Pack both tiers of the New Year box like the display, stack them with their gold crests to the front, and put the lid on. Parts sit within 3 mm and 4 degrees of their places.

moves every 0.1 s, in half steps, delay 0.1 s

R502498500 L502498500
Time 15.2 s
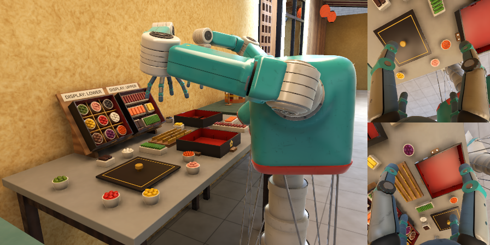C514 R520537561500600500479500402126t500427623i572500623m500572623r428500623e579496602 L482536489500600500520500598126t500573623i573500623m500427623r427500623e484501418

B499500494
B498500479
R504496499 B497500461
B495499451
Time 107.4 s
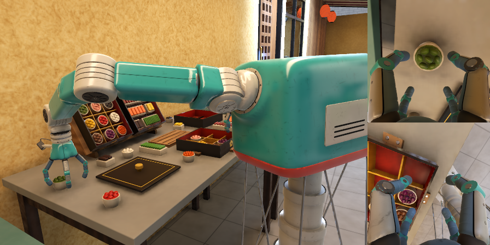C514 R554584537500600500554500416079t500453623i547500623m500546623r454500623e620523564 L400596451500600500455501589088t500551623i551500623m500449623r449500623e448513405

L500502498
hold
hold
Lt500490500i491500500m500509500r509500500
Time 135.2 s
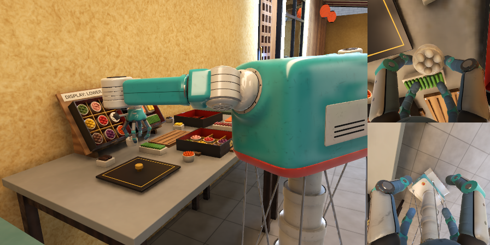C514 R612577556500600499554499416079t500453623i547500623m500546623r454500623e683514558 L448582523500600500400500509061t500541623i541500623m500466622r467500622e449527450

L558482496500508500500t500499500i500501500m500494501r494500501
L548492496500506500500t500497499i497500499m500499500r499500500
L552496496500506498500t500493499i490501499m500506499r506500499
L570498498500510498500t500489498i484501497m500514497r513500497
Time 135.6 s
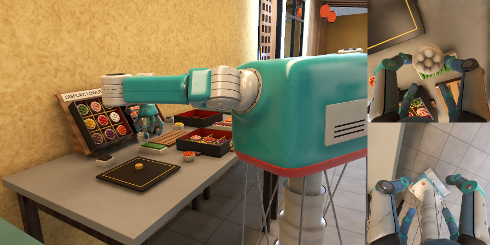C514 R612577556500600499554499416079t500453623i547500623m500546623r454500623e683514558 L460579522500600500401500514066t500541623i543500623m500461623r462500623e448525450

L591498502498514500500t500489498i483501497m500513497r513500497
L609498506498516500500t500492499i488501498m500505499r505500499
L608498512500514500500t500496499i492501499m500496501r496500501
L597496516500514500500t500498500i495501500m500491502r491500502
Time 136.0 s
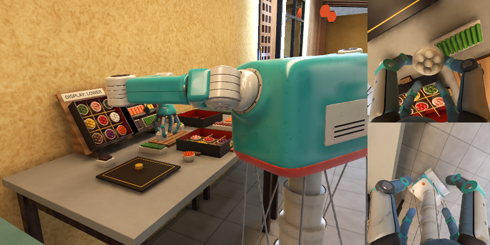C514 R612577556500600499554499416079t500453623i547500623m500546623r454500623e683514558 L481579522500600500403500525054t500540623i541500623m500473621r473500621e450526455

L574496515500512500500t500499500i498501500m500490502r491500502
L551496512500508498500t500499500i499501500m500492501r492500501
L542498513500506498500t500499500i500501500m500494501r494500501
L551498519500508500500t500497499i497501499m500499500r499500500
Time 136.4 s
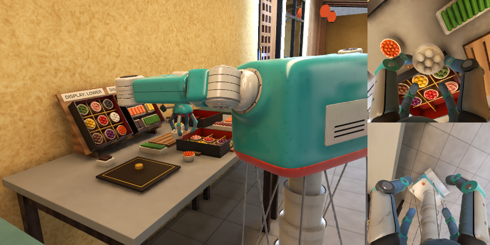C514 R612577556500600499554499416079t500453623i547500623m500546623r454500623e683514558 L496579526501600500405501532065t500541623i542500623m500462623r463500623e455528465

L569496533500510500500t500494499i491501499m500506499r505500499
L586496548500514500500t500489498i484501497m500513497r512500497
L596498559502516500500t500489498i483501497m500513497r513500497
L598498569502516500500t500487498i483501497m500510498r510500498
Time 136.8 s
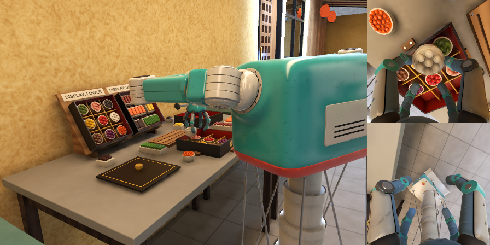C514 R612577556500600499554499416079t500453623i547500623m500546623r454500623e683514558 L513579535500600499409501541057t500540623i541500623m500469622r469500621e464529477

L593496574500516500500t500490498i488501498m500501500r502500500
L586496577500516500500t500493499i491501499m500495502r496500502
L574504566502514500500t500495499i492501499m500492502r493500502
L557514551502510500500t500496500i494501500m500493502r493500502
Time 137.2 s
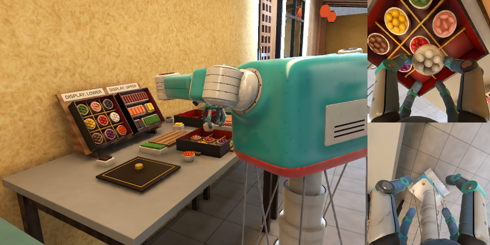C514 R612577556500600499554499416079t500453623i547500623m500546623r454500623e683514558 L533580551500600499414501552054t500539623i542500623m500471621r472500621e484529494

L536522532502506498500i495501500m500494501r494500501
L517524516t500497500i495501500r495500501
L505520503i496501499m500496500
Lr497500500
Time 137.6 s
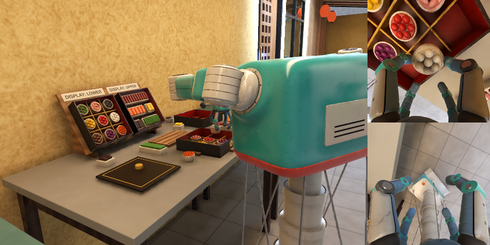C514 R612577556500600499554499416079t500453623i547500623m500546623r454500623e683514558 L540585557501600500416501555061t500540623i543500624m500465623r466500623e495530499

hold
Lt500498499r498500500
Lm500499500
L500502500t500497499i495500500r500500501
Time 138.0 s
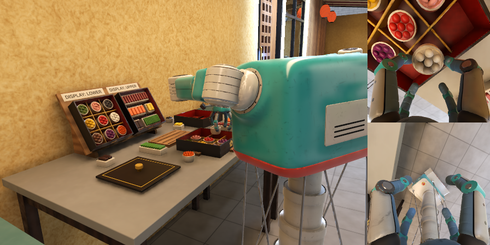C514 R612577556500600499554499416079t500453623i547500623m500546623r454500623e683514558 L540586557501600500416501555064t500540623i543500623m500463623r463500623e495531499

L500508502t500494499i491501499m500504499r504500499
L502516502t500491498i487501498m500508498r509500498
L502524502t500491499m500508499
L502528500t500493499i490500499m500503500r503500500
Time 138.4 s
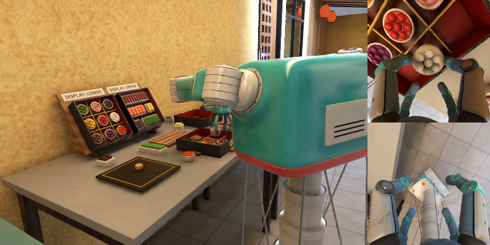C514 R612577556500600499554499416079t500453623i547500623m500546623r454500623e683514558 L540589558501600500416501555059t500539623i542500623m500467622r468500622e496532499

L504526499t500495500i492500499m500499501r498500501
L504522499t500496499i493500499m500496501r496500501
L502516498t500497500i494500500m500495501r495500501
L502510498i495500500
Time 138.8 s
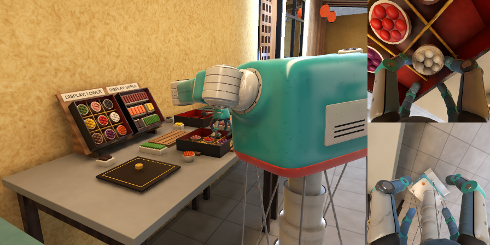C514 R612577556500600499554499416079t500453623i547500623m500546623r454500623e683514558 L540595558501600500416501555059t500540623i542500623m500467622r468500622e497536499

Li496500500m500497501r496500501
Lt500497499m500497500
Lr498500500
hold
Lt500499500i498500500m500500501
Lt500500501i500500501m500501500r501500500
Lt500501500i502500500m500499500r499500500
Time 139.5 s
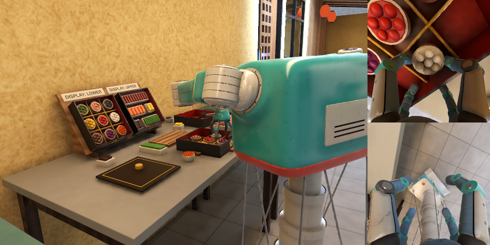C514 R612577556500600499554499416079t500453623i547500623m500546623r454500623e683514558 L540596558501600500416501555065t500541623i543500624m500462623r463500623e498536499

Lt500503500i503500500m500498500r497500500
Lt500504500i504500500m500496500r495500500
Lt500506500i506500499m500491500r490500500
Lt500504500i503500499r492500500
Lt500502500i500500499
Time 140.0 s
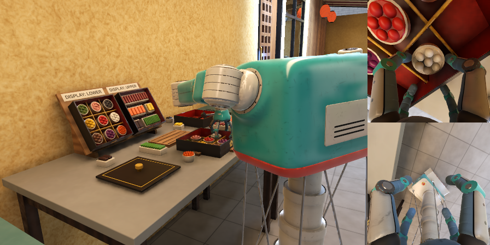C514 R612577556500600499554499416079t500453623i547500623m500546623r454500623e683514558 L540596558501600500416501555075t500546623i548500624m500457623r457500623e498537499

Li499500500
hold
L500490500
L500478500
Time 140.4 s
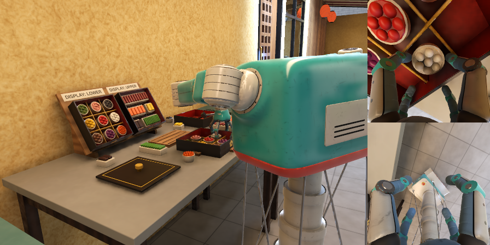C514 R612577556500600499554499416079t500453623i547500623m500546623r454500623e683514558 L540596558501600500416501555080t500547623i547500623m500453623r454500623e498537499

L500466498
L500458498
L499456496500502500500
L498456491
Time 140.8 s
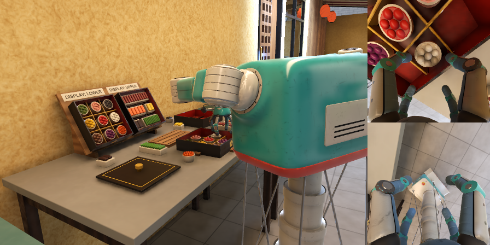C514 R612577556500600499554499416079t500453623i547500623m500546623r454500623e683514558 L540589558501600500416501555080t500547623i547500623m500453623r454500623e497533500

L491462482498504500500
L485472472500506500500
L481484465500508502500
L479492461500510502500
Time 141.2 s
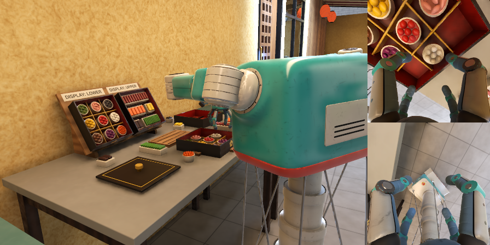C514 R612577556500600499554499416079t500453623i547500623m500546623r454500623e683514558 L538582554501600500419500558080t500547623i547500623m500453623r454500623e492529498

L474496450500512500500
L464498429500518500500
L451496410500522500500
L444496395500526500500
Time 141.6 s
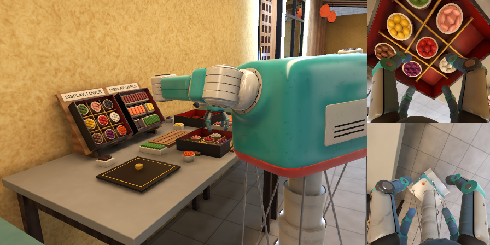C514 R612577556500600499554499416079t500453623i547500623m500546623r454500623e683514558 L530582541500600500426500567080t500547623i547500623m500453623r454500623e480529492

L441496388498528500500
L439498387498528500500
L441498390500528500500
L444500395500528500500
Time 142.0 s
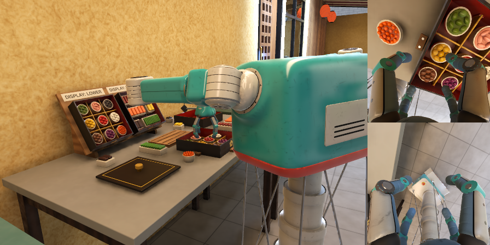C514 R612577556500600499554499416079t500453623i547500623m500546623r454500623e683514558 L517582517500600500441500581080t500547623i547500623m500453623r454500623e461529474

L455512413498522500500
L468530438498516500500
L481538463500510500500
L493534484
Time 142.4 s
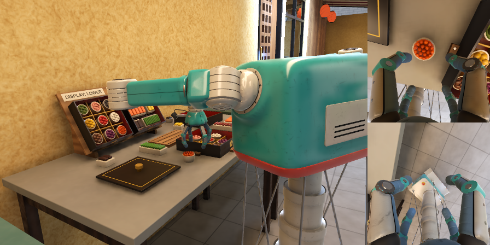C514 R612577556500600499554499416079t500453623i547500623m500546623r454500623e683514558 L507586500501600500455500589080t500547623i547500623m500453623r454500623e451529456

L499522496
hold
hold
hold
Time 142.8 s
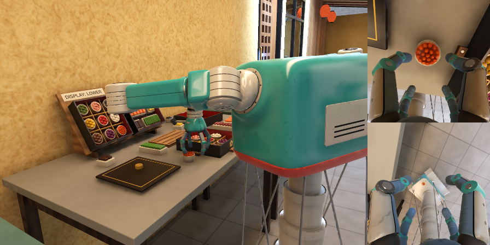C514 R612577556500600499554499416079t500453623i547500623m500546623r454500623e683514558 L507591499501600500455500589080t500547623i547500623m500453623r454500623e450532453

L500510498500500502500t500504500i504500500m500495500r495500500
L499522496
L499528496m500496500
L500526498
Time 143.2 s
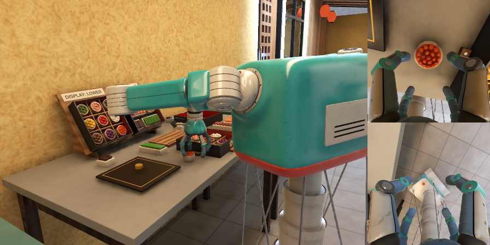C514 R612577556500600499554499416079t500453623i547500623m500546623r454500623e683514558 L507594498500600500455500589087t500550623i550500623m500450623r450500623e450534453

L500514498
hold
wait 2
Lt500491500i492500500m500508500r509500500
Lt500496500i495500500m500505500r505500500
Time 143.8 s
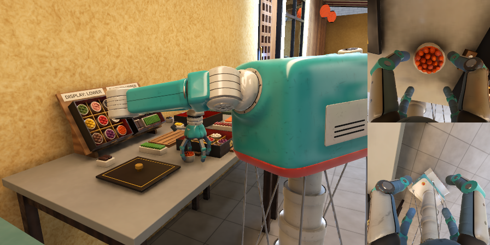C514 R612577556500600499554499416079t500453623i547500623m500546623r454500623e683514558 L507597498500600500455500589088t500551623i551500623m500449623r449500623e450536453

Lt500484498i478500497m500522497r522500497
Lt500496500i495500500m500505500r505500500
Lt500499500i499500500m500504500r504500500
Lt500490498i486500497m500510498r510500498
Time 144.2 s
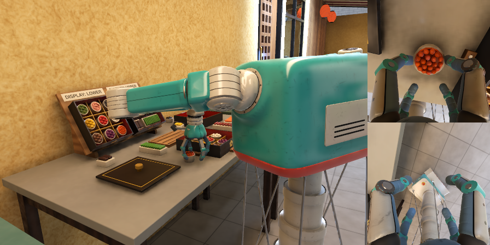C514 R612577556500600499554499416079t500453623i547500623m500546623r454500623e683514558 L507597498500600500455500589065t500542623i541500623m500463622r463500622e450536453

Lt500480495i471500492m500525493r525500493
Lt500477494i467500489m500528490r528500490
L502494500t500484496i476500493m500513496r513500496
L502484500t500489498i484500497m500495503r495500503
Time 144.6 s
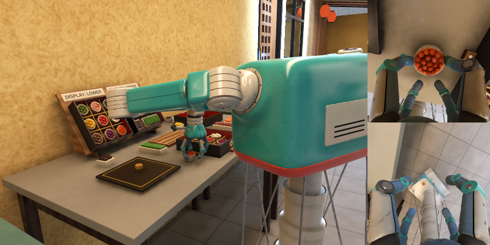C514 R612577556500600499554499416079t500453623i547500623m500546623r454500623e683514558 L507597498500600500455500589047t500541623i538500623m500481618r481500618e450536453

L502468500t500492499i490500498m500485506r485500506
L505448503500498500500t500495499i493500499m500483505r483500505
L517436518500494500500t500496500i495500499m500487503r487500503e510464531
L535432538500488500500t500498500i497501500m500490502r490500502
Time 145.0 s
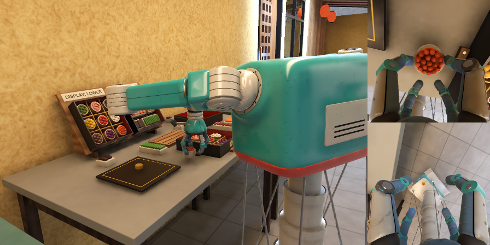C514 R612577556500600499554499416079t500453623i547500623m500546623r454500623e683514558 L507591499500600500455500589054t500541623i540500623m500474621r474500621e450533454

L546444546498486500500t500498500i498501500m500493501r493500501
L544468544500486500500t500498500i499501500m500495501r495500501
L539488539500488500500t500495499i495501499m500500499r500500499
L536496534500490500500t500492499i489501498m500506499r506500499
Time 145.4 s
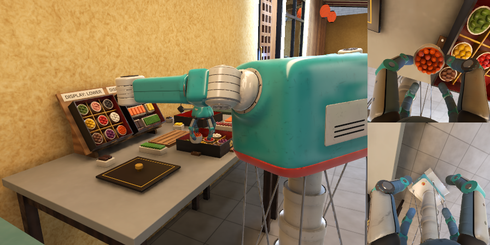C514 R612577556500600499554499416079t500453623i547500623m500546623r454500623e683514558 L516580508500600500447500584065t500543623i541500623m500464623r464500623e456528467

L542496543500488500500t500489498i484501497m500512497r511500497
L557498561502482500500i485501497m500509498r509500498
L572498576502476500500t500493499i489501498m500502500r502500500
L583498584500472500500t500495499i493501499m500495501r496500501
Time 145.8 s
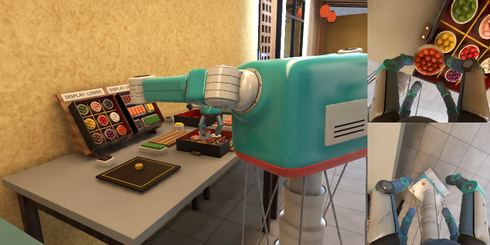C514 R612577556500600500554500416079t500453623i547500623m500546623r454500623e683514558 L526580519500600500438500578056t500541623i540500623m500472621r472500620e465529479

L586498587500472500500t500497500i495501500m500492502r492500502
L586496587502474498500t500498500i497501500m500492502r492500502
L576502579502476498500t500499500i498501500m500493501r493500501
L559512561502480500500i498501500
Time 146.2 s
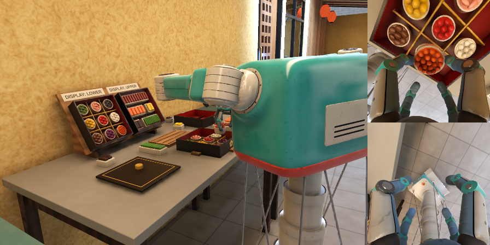C514 R612577556500600500554500416079t500453623i547500623m500546623r454500623e683514558 L544580538500600499423501564063t500542623i541500623m500466622r466500622e486529495

L539522539502488500500t500495499i493501498m500502499r502500499
L519526518502494500500t500491498i487501497m500509498r509500498
L505520505t500486497i481501495m500515496r515500496
Li483502496m500512497r511500497
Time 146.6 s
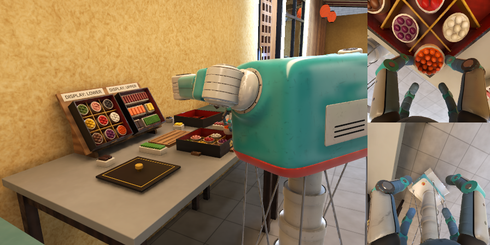C514 R612577556500600499554499416079t500453623i547500623m500546623r454500623e683514558 L554584548500600500417500555063t500542623i540500623m500465622r466500622e499531500

L500498498500500500500t500491499i488502498m500503500r503500500
L500498498t500494499i492502499m500494502r494500502
Lt500496500i495502500m500490503r491500503
L500502498t500498500i498502500m500489502r490500502
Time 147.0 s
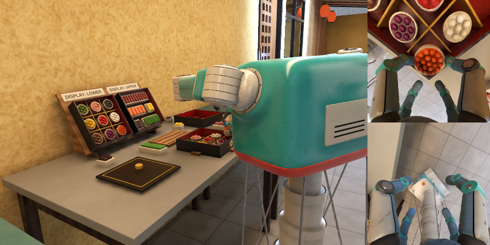C514 R612577556500600499554499416079t500453623i547500623m500546623r454500623e683514558 L554586548500600500417500555054t500542623i539500623m500474621r474500620e499532500

L502508500t500499500i499502500m500492501r492500501
L504516501t500499500i499501500m500494501r493500501
L502522498t500496500i495502499m500499500r499500500
L502526498t500492499i488502498m500507499r507500499
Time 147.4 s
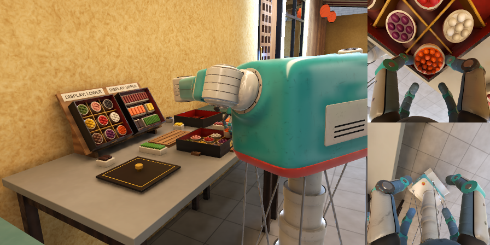C514 R612577556500600499554499416079t500453623i547500623m500546623r454500623e683514558 L554588548500600500417500555066t500543623i541500623m500463623r464500622e499533500

L504526499t500487498i482502496m500514497r514500497
L504522499t500487497i481502495m500514496r514500496
L504516499t500491499i487502498m500505499r505500499
L502510498t500494499i491502499m500496501r496500501
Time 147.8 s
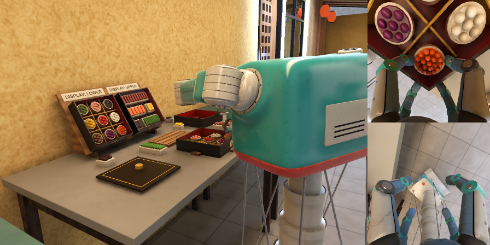C514 R612577556500600499554499416079t500453623i547500623m500546623r454500623e683514558 L555594548500600500417500555054t500541623i539500623m500473621r474500620e500536500

Lt500496499i494502499m500491502r491500502
Lt500497499i496502499m500490502r490500502
Lt500498500i498502500m500492502r492500502
Lt500499500i499502500m500493501r493500501
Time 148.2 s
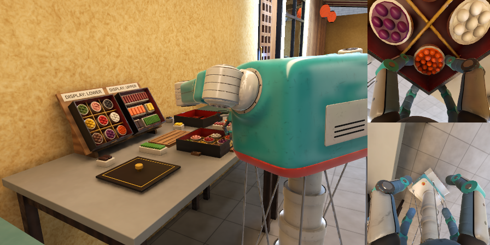C514 R612577556500600499554499416079t500453623i547500623m500546623r454500623e683514558 L555596548500600500417500555060t500542623i540500623m500468622r468500622e501537500

Li499501500m500499500r499500500
Lt500499500i499500500m500504499r504500499
Lt500501500i501500500m500503499r503500499
Lt500503500i502500500m500500499r500500499
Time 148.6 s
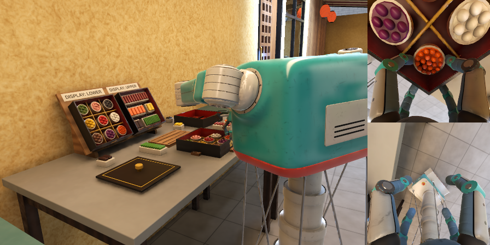C514 R612577556500600499554499416079t500453623i547500623m500546623r454500623e683514558 L555596548500600500417500555065t500543623i541500623m500464622r464500622e501537500

Lt500504500i503500500m500497500r497500500
Lt500506500i506500500m500490501r490500501
Lt500504500i505500500m500490501r489500501
Lt500499500i502500500m500491501r491500501
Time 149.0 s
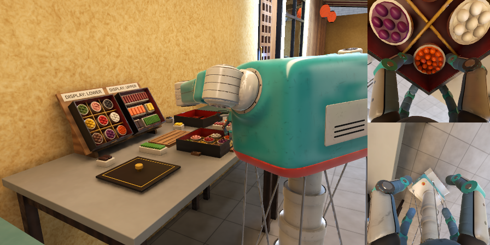C514 R612577556500600499554499416079t500453623i547500623m500546623r454500623e683514558 L555596548500600500417500555071t500547623i544500623m500463622r463500622e501537500

Lt500498500
hold
L500492498r498500500
L500480498m500499500
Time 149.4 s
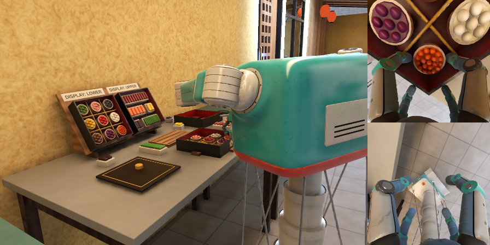C514 R612577556500600499554499416079t500453623i547500623m500546623r454500623e683514558 L555596548500600500417500555079t500547623i547500623m500454623r455500623e501537500

L500462500
L502446500
L500444498
L500456498
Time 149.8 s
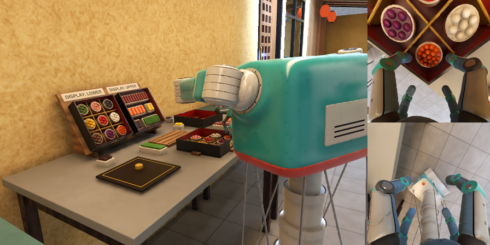C514 R612577556500600499554499416079t500453623i547500623m500546623r454500623e683514558 L555589548500600500417500555080t500547623i547500623m500454623r453500623e500533501

L500474498
L500488498
hold
hold
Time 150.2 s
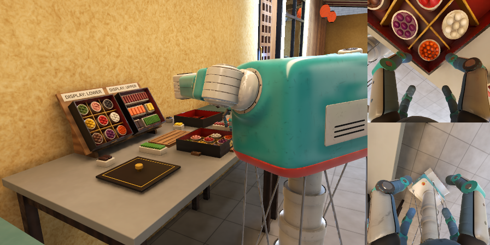C514 R612577556500600499554499416079t500453623i547500623m500546623r454500623e683514558 L555583548500600500417500555080t500547623i547500623m500454623r453500623e500530501

hold
Lt500496501i499500501m500501501r501500501
Lt500480504i493500504m500507504r505500503
Lt500461502i482500507m500518507r516500507
Lt500446493i476500507m500524507r526500507
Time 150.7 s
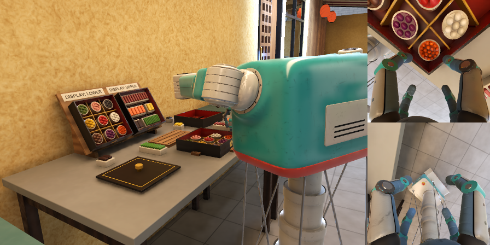C514 R612577556500600499554499416079t500453623i547500623m500546623r454500623e683514558 L555583548500600500417500555067t500536626i544500625m500456625r455500625e500530501

Lt500447483i476500504m500524504
Lr516500501
Lm500510499r507500500
Lt500498499i495500499m500505499r503500499
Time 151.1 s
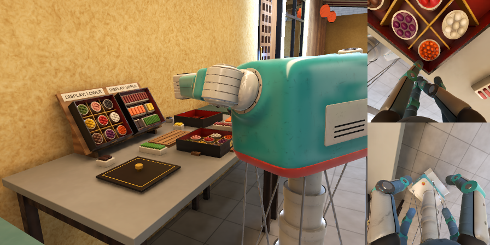C514 R612577556500600499554499416079t500453623i547500623m500546623r454500623e683514558 L555583548500600500417500555000t500482615i522500631m500476632r477500631e500530501

Lt500501501i494500493m500511493r510500492
Lt500509505i492500479m500510478r506500479
Lt500514507i498500466m500504464r503500466
Lt500519509i507500467m500500466r494500468
